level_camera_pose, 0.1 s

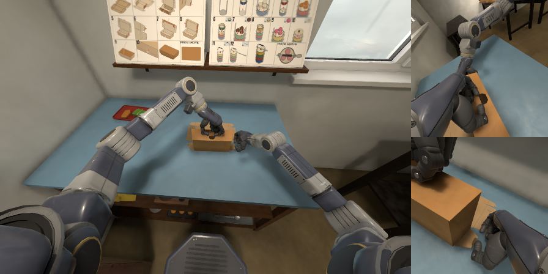R 158 576 454, -35 94 5, -9 -9 99, 9, tips 18 30 106, 18 64 107, 6 43 75, -10 41 66, -21 39 59. L 27 467 424, -5 98 -18, -99 -3 10, 10, tips 17 -29 106, 18 -64 107, 6 -44 74, -10 -40 66, -21 -39 60. Base. Head 4 48. Camera 574, 0 74 67, 100 0 0
R539644364465594505491491599009t500500500i500500500m500500500r500500500l500500500 L507617356495598482401497510010t500500500i500500500m500500500r500500500l500500500 B500500500 E500500

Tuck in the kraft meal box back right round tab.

R537644364465594505491491599009i500499501 L506618356495598482401496510011t500500501i499499501m500500501r499500499l500500499
